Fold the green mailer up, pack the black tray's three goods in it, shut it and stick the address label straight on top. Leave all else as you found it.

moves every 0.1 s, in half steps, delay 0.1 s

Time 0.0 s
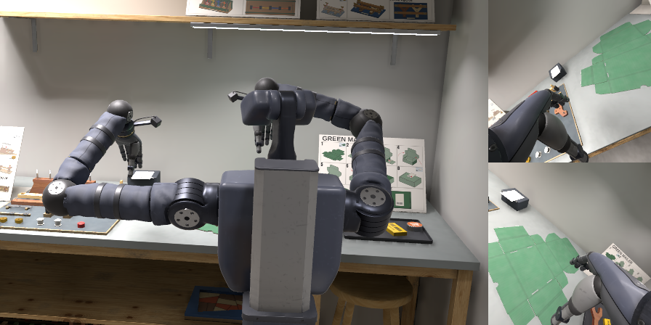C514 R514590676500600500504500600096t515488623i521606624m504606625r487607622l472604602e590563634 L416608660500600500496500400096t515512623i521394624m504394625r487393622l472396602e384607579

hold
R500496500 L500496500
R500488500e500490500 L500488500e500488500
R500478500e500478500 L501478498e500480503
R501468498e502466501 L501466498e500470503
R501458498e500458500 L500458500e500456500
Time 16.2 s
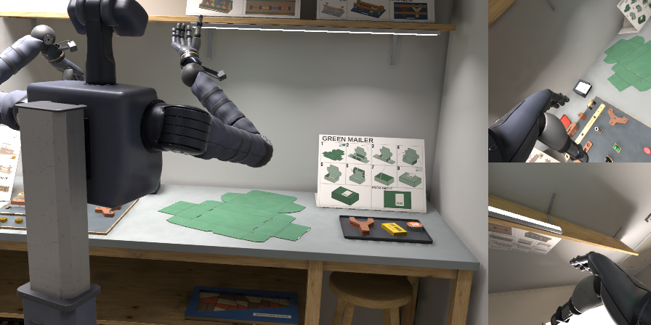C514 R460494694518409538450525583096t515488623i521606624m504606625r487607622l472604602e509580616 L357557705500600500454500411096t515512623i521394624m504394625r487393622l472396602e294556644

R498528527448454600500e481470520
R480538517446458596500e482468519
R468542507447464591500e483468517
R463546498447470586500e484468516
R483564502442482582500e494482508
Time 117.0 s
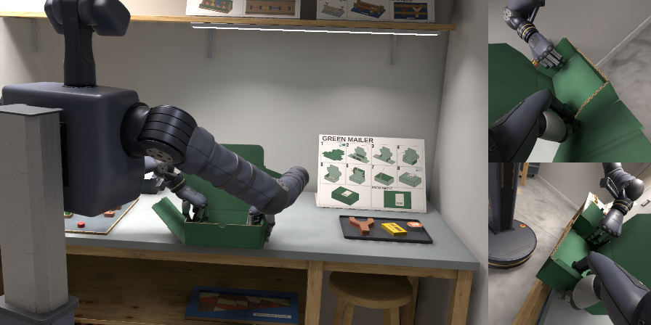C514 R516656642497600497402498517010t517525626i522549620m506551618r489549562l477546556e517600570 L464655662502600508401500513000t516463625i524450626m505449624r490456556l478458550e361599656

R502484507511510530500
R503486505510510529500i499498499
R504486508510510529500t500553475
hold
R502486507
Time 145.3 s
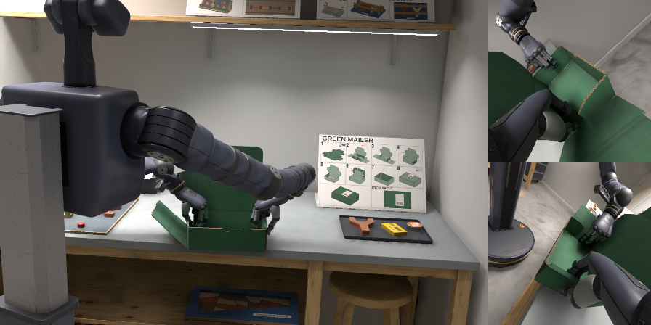C514 R520653649497600502401496510006t514535623i522555623m504556623r489543554l478542551e513595580 L463656661501600509401500514000t517461624i525448626m506451623r490457555l478458551e361600656

R493506499496504476500
R497504500498502490500t505539479i499487495m501486494
R500502500499502507500t505540478i499487495
R503500503500500516500
R504500501499500517500
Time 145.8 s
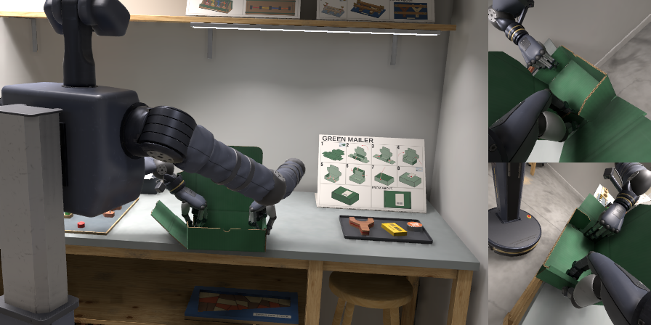C514 R519654649509600500401509512003t514536623i522553623m507554622r489543556l478542551e515596576 L463657661501600509401500514000t517461624i525448626m506451623r490457555l478458551e361600655

R504500501500502518500
R506500499502502517500
R506502499500502518500t505542476m498488493
R506500499500502518500
R506502499500502518500
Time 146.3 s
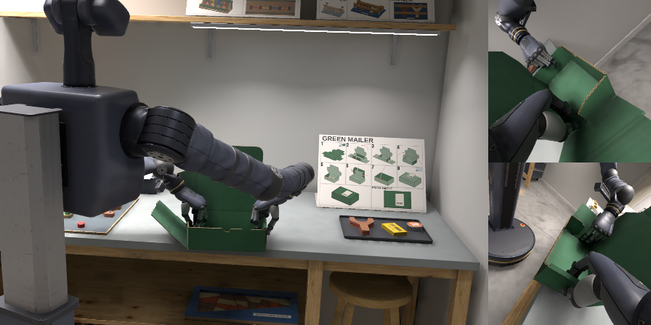C514 R519653649495600502401494511004t515535624i522553623m508554623r489544557l478542551e514594581 L463656661501600509401500514000t517461624i525448626m506451623r490456555l478458551e361600655

R506502499499502520500
hold
R500502497498504509500
hold
hold
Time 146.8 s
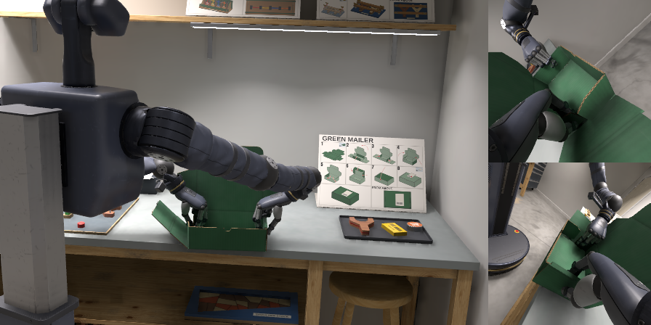C514 R520653649485599503402484511004t515535624i522553623m509554623r489545557l478542551e511590586 L463656661501600509401500514000t517461624i525448626m506451623r490456555l478458551e361600656

hold
R500504500495502496500
R498508499495502488500t506542476m496487492r501499499
R497512497495504488500
R498514499496504492500
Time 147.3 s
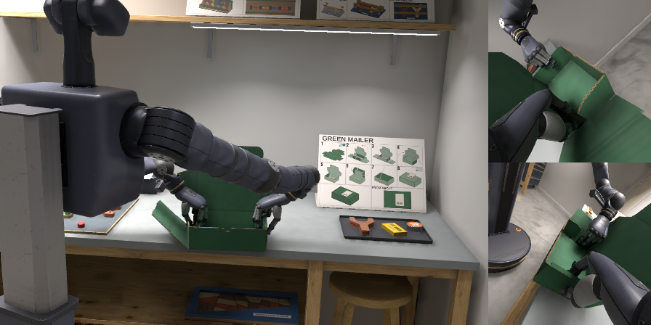C514 R520653649490599503401489511004t515535624i522553623m507554623r489544556l478542551e512592583 L463656661501600509401500514000t517461624i525448626m506451623r490456555l478458551e361600656

R498518499495502496500
R500524497
R501528498496502499500
R501534498t506540478i498486493m503486492r500499500 L502504501
hold
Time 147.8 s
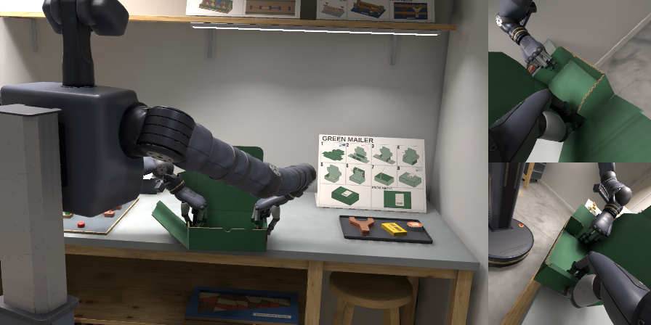C514 R520653649495600503401494511004t515535624i522553623m502554623r490544555l478542551e513593582 L463656661501600509401500514000t517461624i525448626m506451624r490456555l478458551e361600656

hold
hold
R501522498496502502500t502522492i498493497m503492496
R500512500499502502500t499500500i499500500m500499500r500500501 Lt499470485i494518491m499510494
R500504500t500499500i500501500m499501500 Lt499489496i498506497m500504498
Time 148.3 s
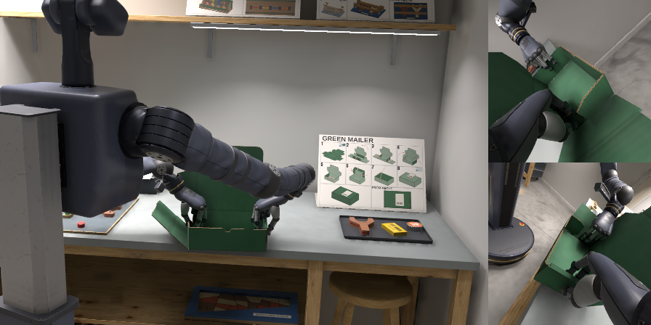C514 R520653649496600503401495511004t515535624i524553623m502554623r490544555l478542551e513594581 L463656661501600509401499514000t517461624i525448626m506451624r490456555l478458551e361600656

R500498500499500502500m499500500 L499502502t500501500i500499500m500499500
R500494500t500500499i500501500m499501500 L497502500500500500500t500502500i500498500m500498500
R499488502t500499500i500501500m500501500 L497500500t500499500i499500500m500499500
R500472497t500492500i501511501m500511501r500498503l501498502 L497498500t499500500i500499500m500499500r500499500
R499458494t500494500i500510501m503511501r500499503l501498503 L497494500t499503500i500495500m500495500r500500501
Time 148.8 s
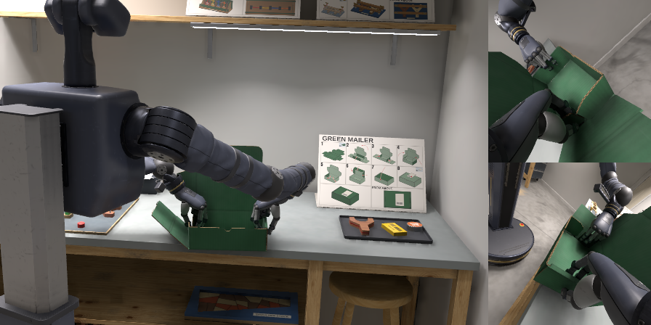C514 R520652649495600503401495511009t515532624i524555624m500557624r490544556l478542551e514594580 L463656661501600509401499514002t517464625i525446626m506449624r490457555l478458551e360600656

R499446492t500492500i500512501m503512501r500498506l501498506 L498486499t499511499i500486500m500487501r500503503l500501501
R498442493500502500500t500498500i499506501m504504501r500500504 L500476497t499504500i499495500m500494501r500502506l501502505
R494448495500510500500t500495500i500507500m503505500r499500504 L501462496t499509500i499491500m500490501r500501504l500501504
R487458500498518499500t500497500i500505500r500500502l500500502 L499448494t499502500i500497499m500495500r500501506l500501503
R478472505498528499500t500495500i500506500m501505500r500500502l500500502e513510469 L495440491501498498500t499507500i500491500m500490501r500501505l500500502
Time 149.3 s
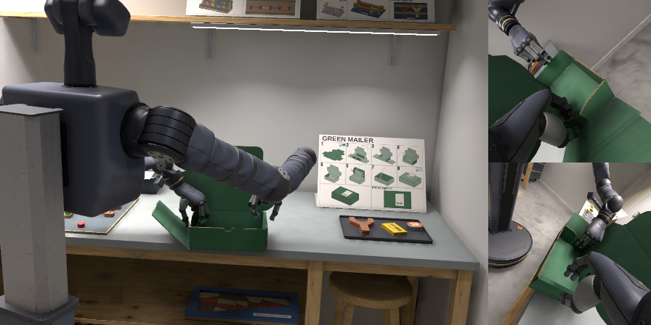C514 R519639648495600503401495514031t515524624i524569625m505570625r490542562l479539557e518594574 L463651660501600509401500514018t516471625i524437626m506439625r490459560l479460555e360598657

R470484511497538497500 L486442486500492497500t500501500i500497500m500497501
R466492516496546499500t500495500i500505500m501505500r500499501l500500501 L466450482499482492500t500507500i500493500m500492500l500500502
R463496519497550497500r500499501l500500501 L444458477497472487500t500503500i500498500m500497500r500500501
R462500518497552497500t500495500i500505500m500505500 L422466472494462482500t500507500i500493500m500493500l500500502
R462504515498552499500r500499501 L408472467495454478500t500503500i500497500m500497500
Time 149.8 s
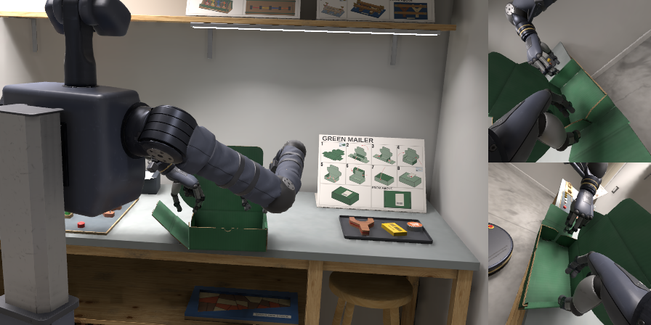C514 R512634651499600502412498548045t515517624i524577625m506577625r490541565l478539559e520598566 L456637656505599509400505501036t515478624i524428626m506428625r490460565l478460557e350596658

R464512509498554499500t500494500i500505500m500506500 L402476465496450476500t500507500i500493500m500493500
R466522506498556499500t500496500i500503500m500503500 L402480465496450476500t500503500i500498500m500498500
R472532503500554500500t501494500i500506500m500506500 L405496467499454476500t500507500i500494500m500494500l501501501
R476544501500548500500 L410514474505460475500t500503500i500497500m500497500
R484564500500532500500 L419532479509468476500t500506500i500494500m500494500
